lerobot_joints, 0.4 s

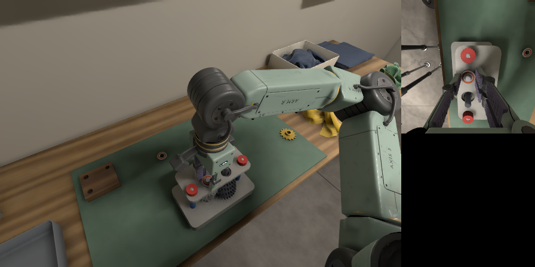R joints 54 106 -63 126 -61 101 -10, 551 79 990, 0 0 -100, 100 -2 0, 30. Torso joints 618. Base. Camera 369 227 1421, 54 -37 -75, -55 -83 1
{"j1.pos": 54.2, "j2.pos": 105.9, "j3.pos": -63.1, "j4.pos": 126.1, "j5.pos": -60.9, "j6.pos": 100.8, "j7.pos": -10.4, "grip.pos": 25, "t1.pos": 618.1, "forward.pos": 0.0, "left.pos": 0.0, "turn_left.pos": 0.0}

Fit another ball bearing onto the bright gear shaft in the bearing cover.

{"j1.pos": 54.2, "j2.pos": 105.9, "j3.pos": -63.2, "j4.pos": 126.1, "j5.pos": -61.0, "j6.pos": 100.8, "j7.pos": -10.4, "grip.pos": 37, "t1.pos": 618.1, "forward.pos": -0.2, "left.pos": -0.2, "turn_left.pos": 0.0}
